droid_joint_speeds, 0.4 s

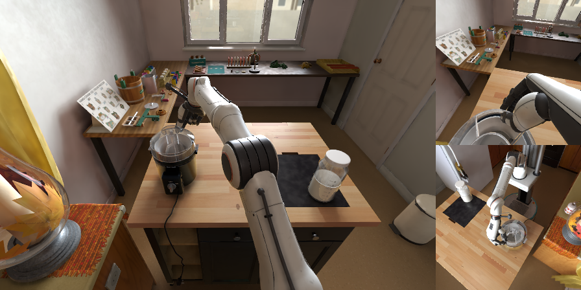R joints -18 47 48 -6 58 18, 834 344 1138, -10 47 -88, 98 -12 -18, 0, tips 21 53 176, 33 72 177, 9 77 178, -14 58 85, -30 57 77. Torso joints 584. Base. Head 0 38. Camera 29 158 1663, 79 0 -62, 0 -100 0

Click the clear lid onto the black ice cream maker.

[0.00, 0.00, -0.02, -0.01, 0.02, 0.00, 1.00, 0.000, 0.000, 0.000, 0.000, 0.000, 0.000, 0.000, 0.000, 0.000, -0.002, 0.002, -0.009, -0.001, 0.003, -0.008, 0.000, 0.000, 0.000, 0.000, 0.00, 0.00]
